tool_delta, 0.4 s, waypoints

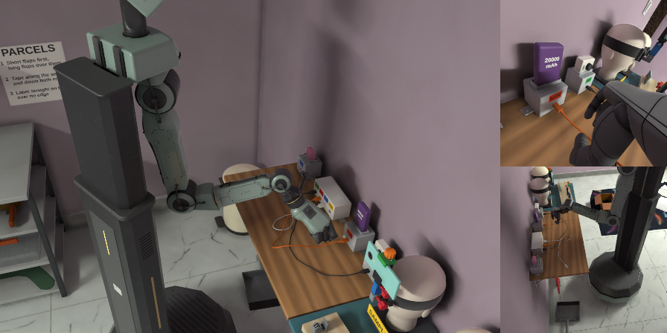R 275 1176 1164, 25 95 17, 65 -4 -76, 19, tips 22 30 129, 23 83 131, 8 53 89, -13 48 79. Base. Camera 1244, 1 60 80, 100 -2 0

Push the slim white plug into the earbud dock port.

R537341513518502447501t500500500i500500500m500500500r500500500 B500500500
